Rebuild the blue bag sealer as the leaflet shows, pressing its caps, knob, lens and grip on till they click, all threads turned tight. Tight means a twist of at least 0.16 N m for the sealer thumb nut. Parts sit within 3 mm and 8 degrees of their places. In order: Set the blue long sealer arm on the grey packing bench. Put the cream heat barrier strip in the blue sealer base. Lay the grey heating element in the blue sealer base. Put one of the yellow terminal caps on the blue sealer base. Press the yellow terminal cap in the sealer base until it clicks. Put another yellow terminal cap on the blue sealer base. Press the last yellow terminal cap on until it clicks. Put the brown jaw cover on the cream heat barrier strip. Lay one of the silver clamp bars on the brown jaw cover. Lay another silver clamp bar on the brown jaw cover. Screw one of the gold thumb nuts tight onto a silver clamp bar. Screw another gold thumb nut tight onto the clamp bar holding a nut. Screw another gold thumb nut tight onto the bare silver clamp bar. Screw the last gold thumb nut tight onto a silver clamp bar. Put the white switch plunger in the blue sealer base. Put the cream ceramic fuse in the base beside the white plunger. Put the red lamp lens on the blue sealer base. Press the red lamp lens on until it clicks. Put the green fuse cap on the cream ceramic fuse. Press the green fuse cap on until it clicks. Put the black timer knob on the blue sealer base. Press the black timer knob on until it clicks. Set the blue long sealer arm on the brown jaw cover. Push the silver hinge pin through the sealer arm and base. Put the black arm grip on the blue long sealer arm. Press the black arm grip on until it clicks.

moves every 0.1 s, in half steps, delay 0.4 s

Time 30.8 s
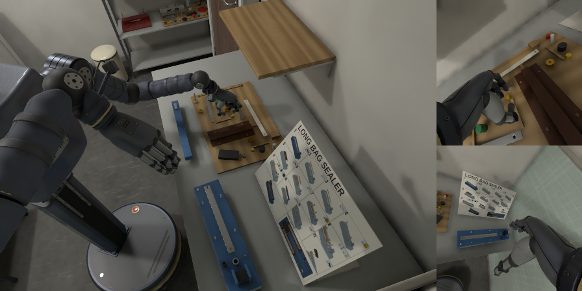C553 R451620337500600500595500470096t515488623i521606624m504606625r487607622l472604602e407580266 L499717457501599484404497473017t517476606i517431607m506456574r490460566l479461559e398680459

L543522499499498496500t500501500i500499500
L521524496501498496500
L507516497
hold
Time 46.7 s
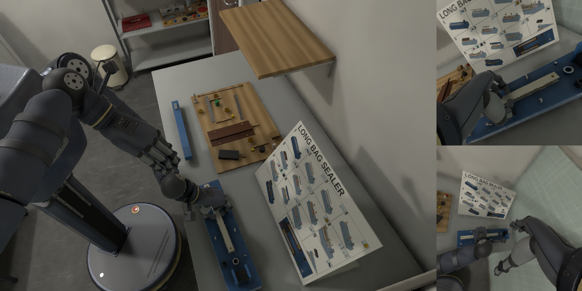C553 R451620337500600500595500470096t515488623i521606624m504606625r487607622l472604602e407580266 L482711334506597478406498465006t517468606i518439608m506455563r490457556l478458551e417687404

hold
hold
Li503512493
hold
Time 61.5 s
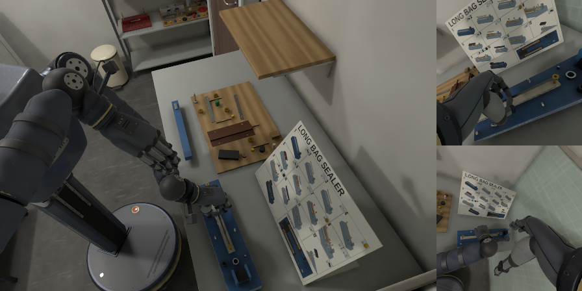C553 R451620337500600500595500470096t515488623i521606624m504606625r487607622l472604602e407580266 L483707335506599485408500462000t518464606i519448608m506456568r490459561l479459555e420685401

hold
hold
hold
L500500502
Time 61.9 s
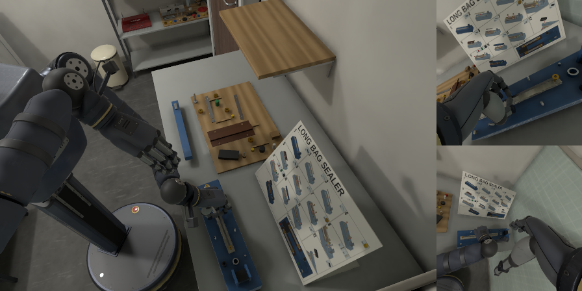C553 R451620337500600500595500470096t515488623i521606624m504606625r487607622l472604602e407580266 L483709335506599487408500461000t518464606i519448608m506456568r490459561l479459555e420685400

L502500502
L502502502
L500506500
L500508500
L500506500
hold
L500502502
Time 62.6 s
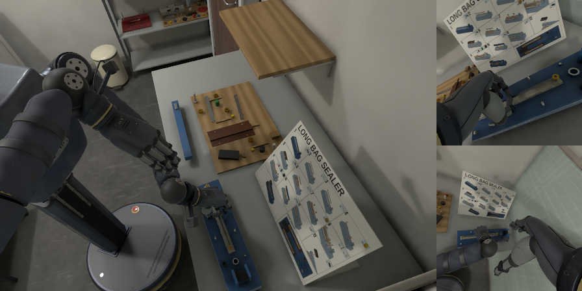C553 R451620337500600500595500470096t515488623i521606624m504606625r487607622l472604602e407580266 L483709335506599487408500461000t518464606i519448608m506456568r490459561l479459555e420685400

L498502502
hold
L498502500
L498502498
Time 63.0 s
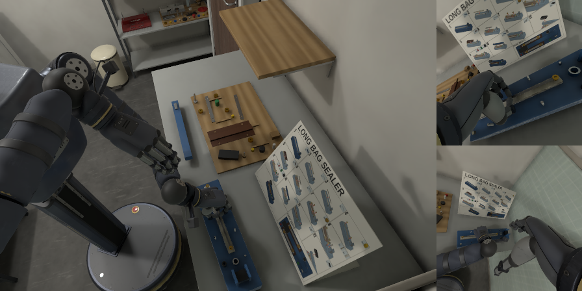C553 R451620337500600500595500470096t515488623i521606624m504606625r487607622l472604602e407580266 L483710335506599487408500461000t518464606i519448608m506456568r490459561l479459555e420685400

hold
L502500498
L502502500
hold
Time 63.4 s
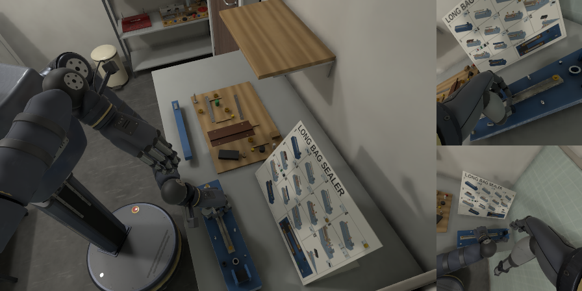C553 R451620337500600500595500470096t515488623i521606624m504606625r487607622l472604602e407580266 L483711335506599487408500460000t518464606i519448608m506456568r490459561l479459555e419686400

L500502502
L500502502
hold
hold
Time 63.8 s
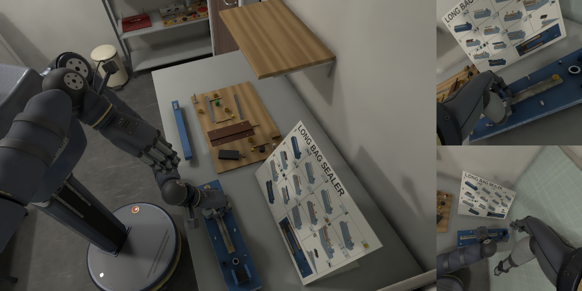C553 R451620337500600500595500470096t515488623i521606624m504606625r487607622l472604602e407580266 L483711335506599487408500461000t518464606i519448608m506456568r490459561l479459555e419686400

L500500500
hold
hold
L500496500
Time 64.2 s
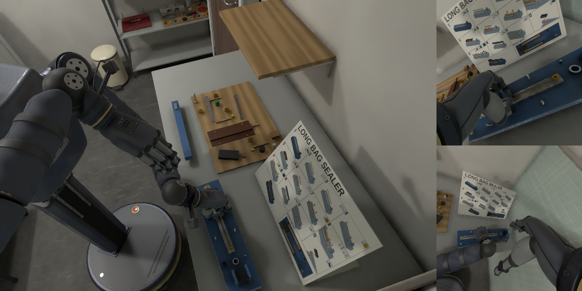C553 R451620337500600500595500470096t515488623i521606624m504606625r487607622l472604602e407580266 L483711335506599487408500460000t518464606i519448608m506456568r490459561l479459555e419686401

L500490500
L500484500
L500482500
L500482500
L500484500
L500490500
hold
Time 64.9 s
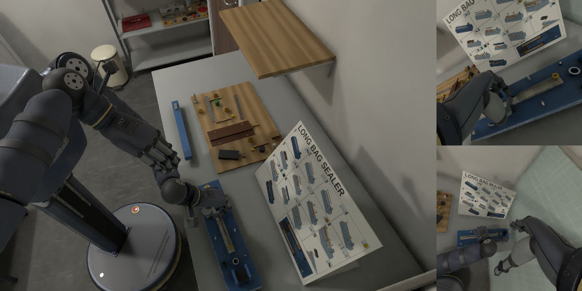C553 R451620337500600500595500470096t515488623i521606624m504606625r487607622l472604602e407580266 L483709335506599487408500460000t518464606i519448608m506456568r490459561l479459555e420685400

hold
hold
Lt499497499
hold
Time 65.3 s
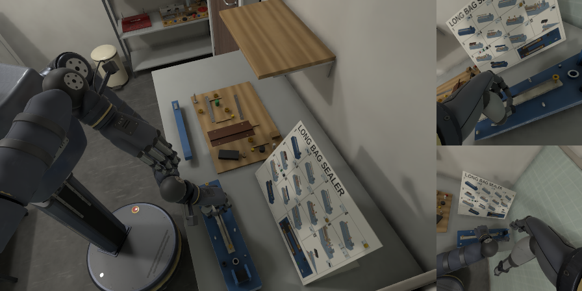C553 R451620337500600500595500470096t515488623i521606624m504606625r487607622l472604602e407580266 L483707335506599487408500461000t518464606i519448608m506456568r490459561l479459555e420685400

hold
L498504500500498500500
L498506498502498500500
L498508498502498502500
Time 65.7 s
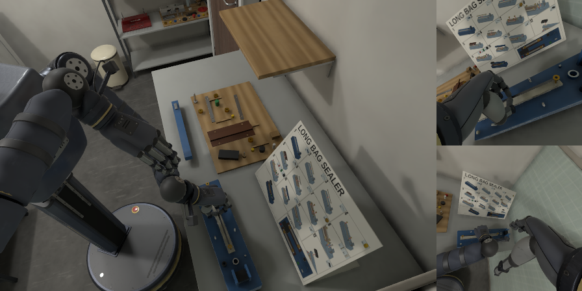C553 R451620337500600500595500470096t515488623i521606624m504606625r487607622l472604602e407580266 L483707335506599487408500461000t517464607i519448608m506456568r490459561l479459555e420685400

L500506500
L500504500
hold
hold
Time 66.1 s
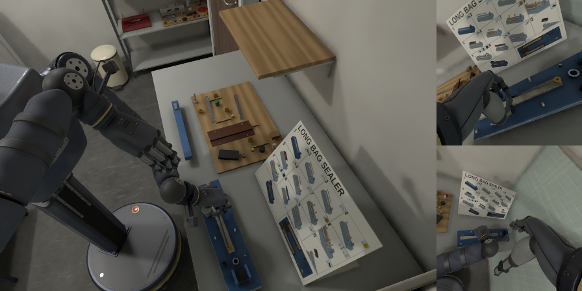C553 R451620337500600500595500470096t515488623i521606624m504606625r487607622l472604602e407580266 L483708335506599488409500459000t517464607i519448608m506456568r490459561l479459555e420685399

hold
hold
L500500500500498500500
L500500502500496500500
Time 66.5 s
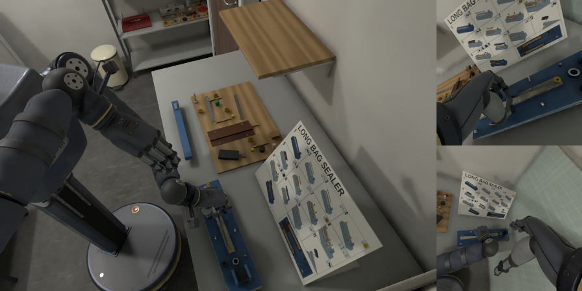C553 R451620337500600500595500470096t515488623i521606624m504606625r487607622l472604602e407580266 L483708335505599488409500459000t517464607i519448608m506456568r490459561l479459555e420685399

L498500502500494500500
L498500500500494500500
hold
L500498500498498500500
hold
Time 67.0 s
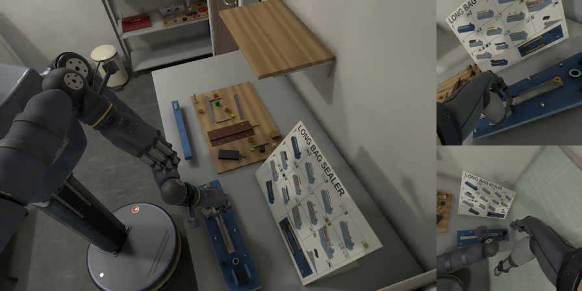C553 R451620337500600500595500470096t515488623i521606624m504606625r487607622l472604602e407580266 L482708335506599488410500457000t517464607i519448608m506456568r490459561l479459555e420685398

L500500500500498500500
hold
hold
hold
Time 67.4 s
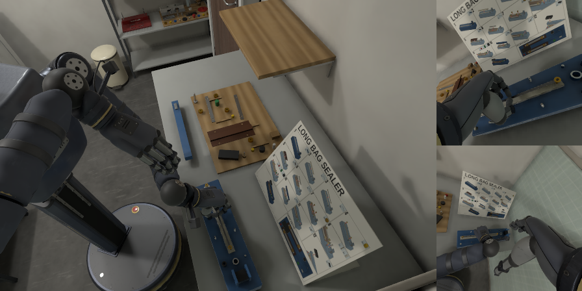C553 R451620337500600500595500470096t515488623i521606624m504606625r487607622l472604602e407580266 L482708335506599487411499455000t517464607i519448608m506456568r490459561l479459555e419685398

hold
L502500500
L502502500t501497498i500502499
L500506500
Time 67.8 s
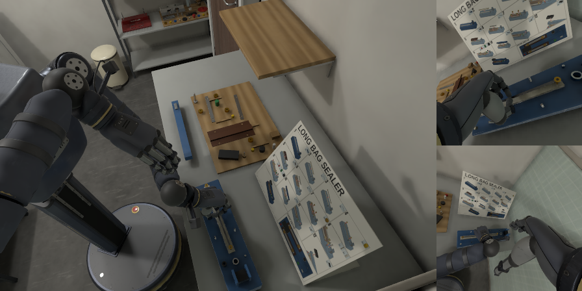C553 R451620337500600500595500470096t515488623i521606624m504606625r487607622l472604602e407580266 L482708335506599487411500454000t517464607i519448608m506456568r490459561l479459555e419685397

L500508500
hold
L500504502
hold
L498504502502500500500
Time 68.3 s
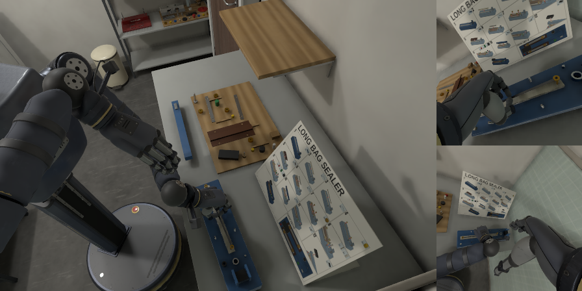C553 R451620337500600500595500470096t515488623i521606624m504606625r487607622l472604602e407580266 L483709335506599487411500454000t517464607i519448608m506456568r490459561l479459555e419685397

hold
hold
L498504498
L500504498i500503498
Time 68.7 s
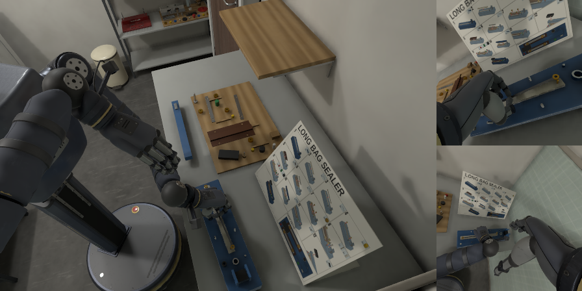C553 R451620337500600500595500470096t515488623i521606624m504606625r487607622l472604602e407580266 L483710335506599487411500454000t518463606i519448608m506456568r490459561l479459555e419685398

L500504498t500497499m500500499r500500499
Li501504499l500500499
L500506500t501496498i501504498m500500498r500499498
L500508500r500499498l500500498
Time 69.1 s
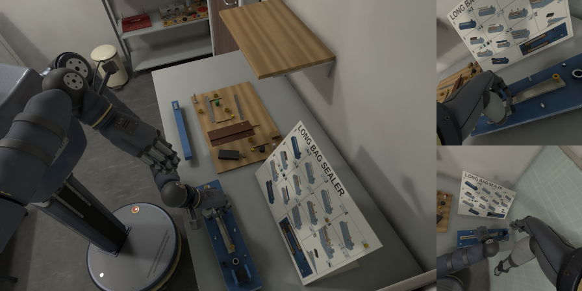C553 R450620337500600500595500470096t515488623i521606624m504606625r487607622l472604602e407580266 L483710335506599488411500454000t518463606i519448608m506456568r490459561l479459555e419685397

Lt500496498m500499498
Lr500500499
L500508500
hold
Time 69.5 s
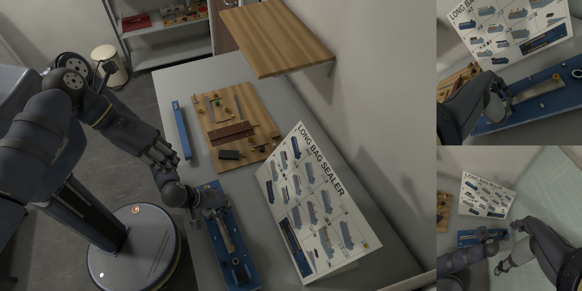C553 R450620337500600500595500470096t515488623i521606624m504606625r487607622l472604602e407580266 L483710335506599488411500454000t518463606i520449607m506456566r490458559l478459554e419685397

hold
L500504500
L500500500
L500494500e507496504
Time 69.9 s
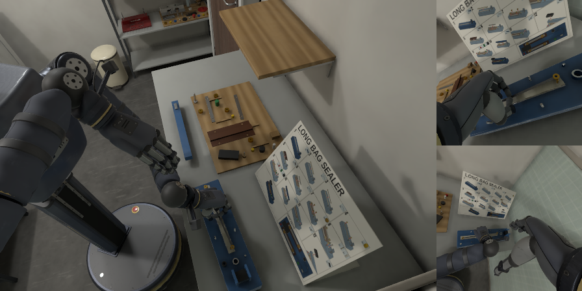C553 R450620337500600500595500470096t515488623i521606624m504606625r487607622l472604602e407580266 L483710335506599488411500454000t518464606i520449607m506455565r490458558l478459552e419685397

L500490500
L500490500
Li500503499l500499500
Lt500497499i500502500m500501501l500500501
Lm500501502r500500501
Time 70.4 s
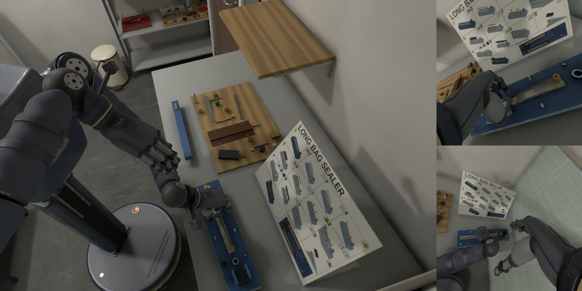C553 R451620337500600500595500470096t515488623i521606624m504606625r487607622l472604602e407580266 L483709335506599488411500454000t518464606i520449607m506455565r490458558l478459552e420685398

Lr500501502l501501502
Lm500500502
hold
hold
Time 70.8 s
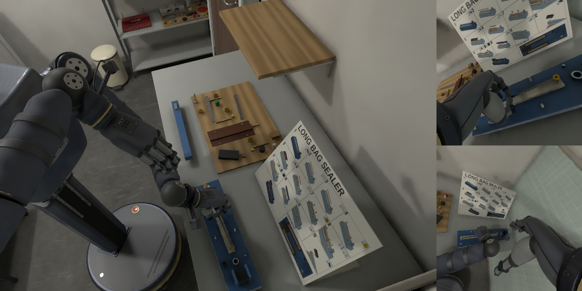C553 R451620337500600500595500470096t515488623i521606624m504606625r487607622l472604602e407580266 L483709335506599488411500454000t517463606i519449608m506455565r490458558l478459553e420684398

L500500502498500500500
L500500502498502500500
hold
L500502500498502498500
hold
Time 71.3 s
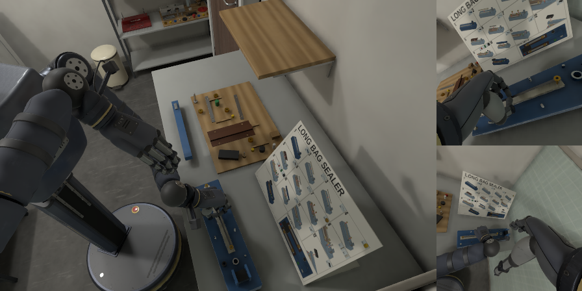C553 R451620337500600500595500470096t515488623i521606624m504606625r487607622l472604602e407580266 L483709335506599488411500454000t517463606i519449608m506456567r490459560l479460554e420685398

hold
hold
hold
hold
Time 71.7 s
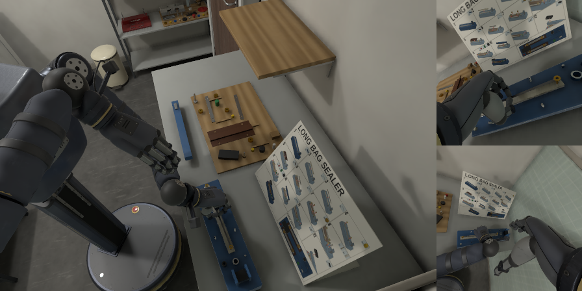C553 R451620337500600500595500470096t515488623i521606624m504606625r487607622l472604602e407580266 L483709335507599487410500456000t517463606i519449608m506456567r490459560l479460554e420685399

L500498502
L498498502502500502500
L498502500
L500506500
L502508500
L502506500
L500504500
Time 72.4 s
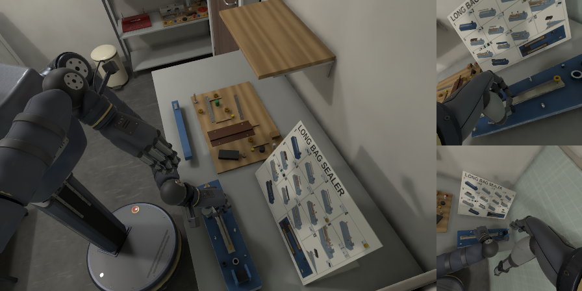C553 R451620337500600500595500470096t515488623i521606624m504606625r487607622l472604602e407580266 L482709335506599487410500456000t517463606i519449608m506456567r490459560l479460554e420685399

hold
L498502502
hold
L498500500
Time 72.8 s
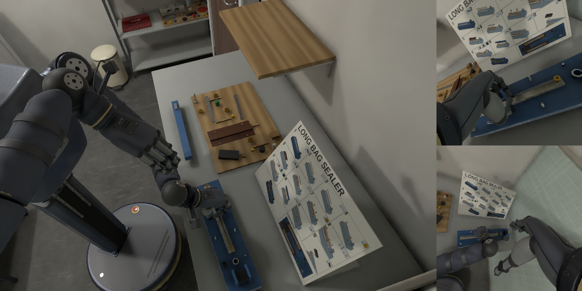C553 R451620337500600500595500470096t515488623i521606624m504606625r487607622l472604602e407580266 L483710335506599487410500456000t517463606i519449608m506456567r490459560l479460554e420685399

L498502498
hold
hold
L502502500
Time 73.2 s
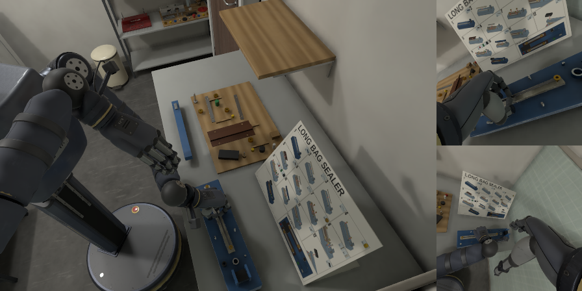C553 R451620337500600500595500470096t515488623i521606624m504606625r487607622l472604602e407580266 L482710335506599487410500456000t517463606i519449608m506456567r490459560l479460554e419685399

hold
L500502502
L500502502
hold
hold
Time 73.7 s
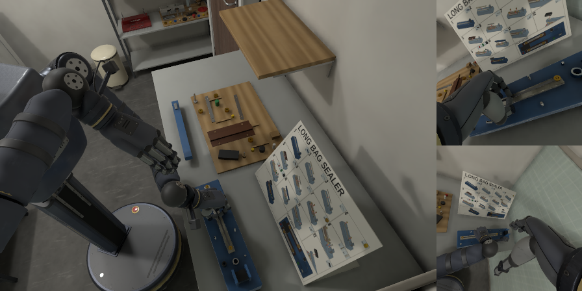C553 R451620337500600500595500470096t515488623i521606624m504606625r487607622l472604602e407580266 L482711335506599487410500456000t517463606i519449608m506456567r490459560l479460554e419685399

hold
L500504500
hold
L498504500
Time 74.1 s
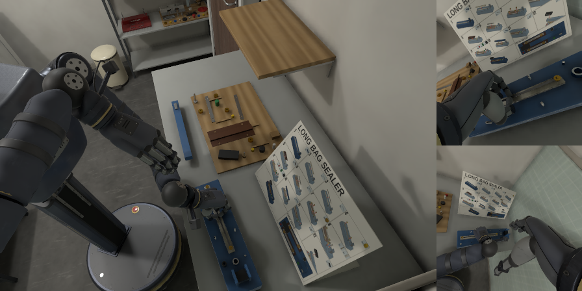C553 R451620337500600500595500470096t515488623i521606624m504606625r487607622l472604602e407580266 L482711335506599487410500456000t517463606i519449608m506456567r490459560l479460554e419685399

L498504500
hold
hold
hold
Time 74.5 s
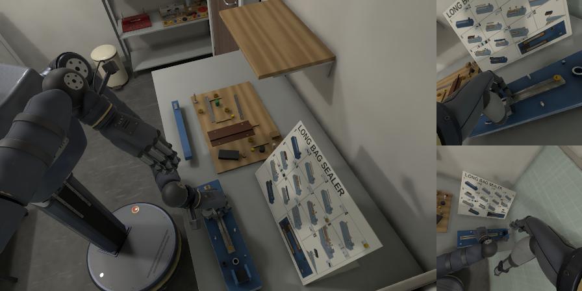C553 R451620337500600500595500470096t515488623i521606624m504606625r487607622l472604602e407580266 L483712335506599487410500456000t517463606i519449608m506456567r490459560l479460554e419686399

L500498500t501499499i500501499
L500496500t499500500i500501500
Lt500502500i500498500
L500494500t500503500i500497500
L500490500t500505500i499495500
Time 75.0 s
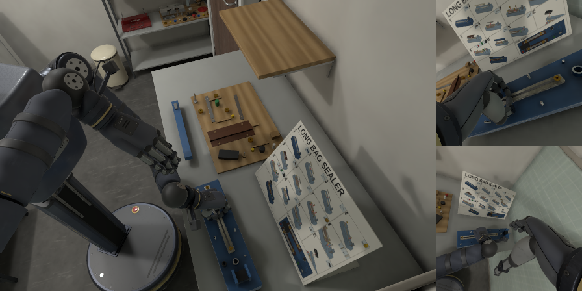C553 R451620337500600500595500470096t515488623i521606624m504606625r487607622l472604602e407580266 L482713335506599487410500456000t517463606i519449608m506456567r490459560l479460554e419686399

L500484500i499492500m500500502r500500502l500500501
L500472500t500501500l500501502
L500464500t500499500m500500502l500501503
L500462500m500500502r500500502
